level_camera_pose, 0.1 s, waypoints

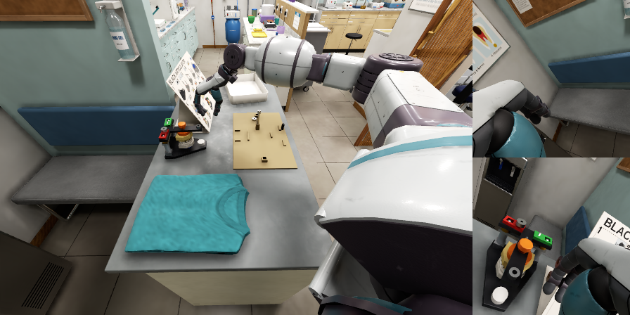R -119 423 701, -3 100 1, -99 -3 14, 33, tips 21 31 153, 34 85 154, 9 84 155. L -563 105 208, 0 100 0, 73 1 -68, 119, tips 22 14 152, 30 -130 154, 6 -130 154. Base. Head -47 45. Camera 571, 0 71 70, 100 0 0
R470606425497600501401497514033t500500500i500500500m500500500 L359526302500600500573501432119t500500500i500500500m500500500 B500500500 E500500

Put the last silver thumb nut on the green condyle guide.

R493612439495600502401495514032i500501499m500501499 L359526302500600500573500432119 E502498
